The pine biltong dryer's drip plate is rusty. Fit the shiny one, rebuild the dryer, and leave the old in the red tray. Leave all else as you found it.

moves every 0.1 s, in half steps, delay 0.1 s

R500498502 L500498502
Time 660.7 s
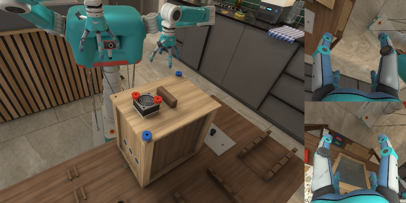C541 R451578415501600500596499528126t500427623i572500623m500572623r428500623e380538420 L522603447500600501404500473126t500573623i573500623m500427623r427500623e575561495

R500490502e504512489 L498490502e501506496
R499476504e510526476 L498476502e502508489
R499460504498500500500e515524473 L500460502e502502487
R500450502e519514480 L500450502e500492488
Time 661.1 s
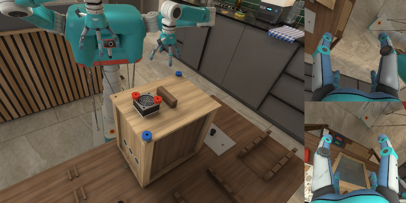C541 R451573415501600500596499528126t500427623i572500623m500572623r428500623e382542417 L522598447500600501404500473126t500573623i573500623m500427623r427500623e575562493

R500448502e520506486 L500450502e497488486
R500456502500500500500e518504488 L500456502e498488488
R500470500e515506491 L500470500e498492492
Re509508494 Le498506492
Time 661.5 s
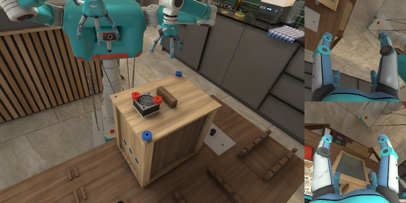C541 R451565415501600500596499528126t500427623i572500623m500572623r428500623e385542415 L522590447500600501404500473126t500573623i573500623m500427623r427500623e575560491

hold
hold
hold
hold
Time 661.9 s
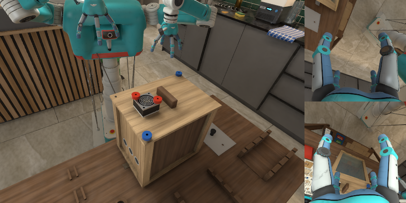C541 R451564415501600500596499528126t500427623i572500623m500572623r428500623e386544414 L522590446500600501404500473126t500573623i573500623m500427623r427500623e574561490

R494498499500508500500t500504500i496500500m500496500r504500500 L489484504t500496500i496500500m500504500r504500500e498484498
R487502496500516500500t500512500i488500500m500488500r512500500e482492500 L475470507t500488500i488500500m500512500r512500500e491464494
R478504494500524500500e469484500 L459454508t500488500i488500500m500512500r512500500e481448487
R474506493500530500500t500510499i490500499m500490499r510500499e464480503 L449442512t500490500i489500500m500511500r511500500e475434485
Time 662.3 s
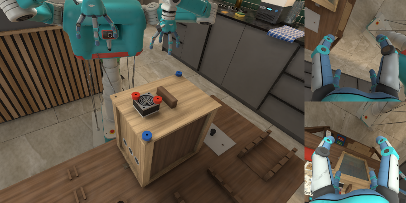C541 R450565414501600500598499520116t500435624i564500624m500564624r436500624e384543414 L518586447500600501404500473116t500565624i565500624m500435624r435500624e573557489

R472508491500534500500t500507499i490500499m500490499r510500499e460478504 L447438512498498500500t500494500i489500500m500511500r511500500e471428487
R472508491500536500500t500505500i489500500m500489500r511500500e460478506 L449442512t500495500i489500500m500511500r511500500e470432492
R472506491500536500500t500505500i488500500m500488500r512500500e461476508 L461454508t500495500i489500500m500511500r511500500e474450493
R472508491500536500500t500506500i487500500m500487500r513500500e461478510 L474470505t500494500i489500500m500511500r511500500e483468495
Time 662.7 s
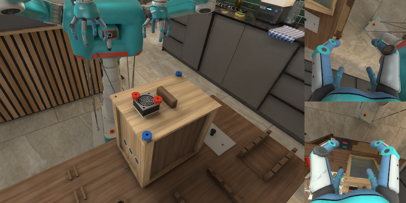C541 R443567412500600500600500491092t500445623i550500623m500550623r450500623e374537415 L506572449500600500404500472092t500555624i550500623m500450623r450500623e566540486

R471508489500536500500t500507500i488500500m500488500r512500500e463478511 L487484505t500493500i489500500m500511500r511500500e492484500
R471508489500536500500t500508500i488500500m500488500r512500500e467486508 Lt500492500i488500500m500512500r512500500
R474506491500534500500t500509500i488500500m500488500r512500500 Lt500491500i488500500m500512500r512500500
R476506492500532500500t500509500i488500500m500488500r512500500 Lt500491500i488500500m500512500r512500500
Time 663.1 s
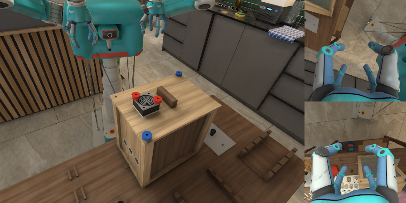C541 R438569410500600500595500467071t500453623i538500623m500538623r462500623e368534417 L505571450500600500404500472072t500547624i539500624m500461624r461500624e565538486

R480506494500526500500t500512500i495500500m500495500r505500500 Lt500489500i494500500m500506500r506500500
R485502497500516500500t500512500i495500500m500495500r505500500 Lt500488500i494500500m500506500r506500500
R492500500500508500500t500512500 Li498500499m500502499r502500499
Rt500503499i491500498m500491498r509500498 Lt500496498i490500497m500510497r510500497
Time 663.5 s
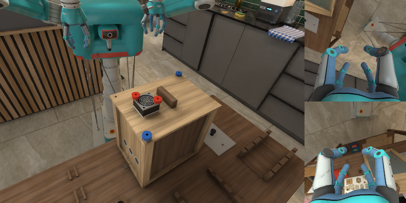C541 R434571408500600500588500452049t500467623i529500623m500529623r471500623e364534417 L505571450500600500404500472050t500534624i530500624m500470624r470500624e565538486

Rt500502500i499500500m500499500r501500500 Lt500496500i499500500m500501500r502500500
R500496502t500504499i494500498m500494498r506500498 Lt500494498i493500498m500507498r507500498
Rt500512497i487500495m500487495r513500495 Lt500488497i487500495m500513495r513500495
Rt500501500i499500500m500499500r501500500 Lt500499500i499500500m500501500r501500500
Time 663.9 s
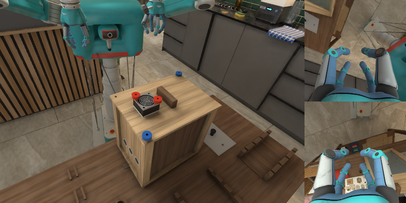C541 R434571408500600500588500452033t500475622i521500621m500521621r479500621e363534417 L505571450500600500404500472033t500525622i521500621m500479621r479500621e565538486

R500496502i506500502m500506502r494500502 L500496502i507500502m500493502r493500502
R499494504t500495502 L498494502t500505502
R499494504
hold
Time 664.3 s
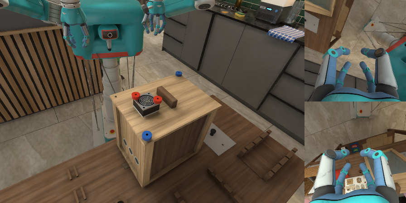C541 R434570408500600500588500452041t500472623i526500623m500526623r474500623e363534417 L505570450500600500404500472041t500527623i527500623m500473623r473500623e565537486

hold
hold
Ri501500500 Le500484512
Le496468521
Le495462525
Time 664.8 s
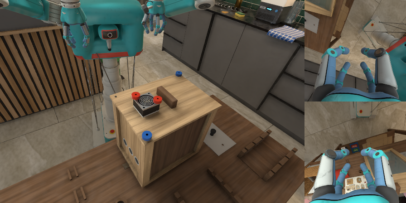C541 R434570408500600500588500452041t500472623i527500623m500527623r473500623e363534417 L505570450500600500404500472042t500528623i528500623m500472623r472500623e565536487

Le493464526
L498498502e491464526
Le490466524
hold
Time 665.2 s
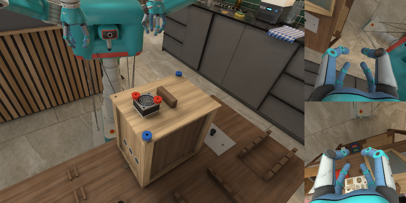C541 R434570408500600500588500452041t500472623i528500623m500527623r473500623e363534417 L505571450500600500404500472042t500528623i528500623m500472623r472500623e562526494

Le497490507
hold
hold
hold
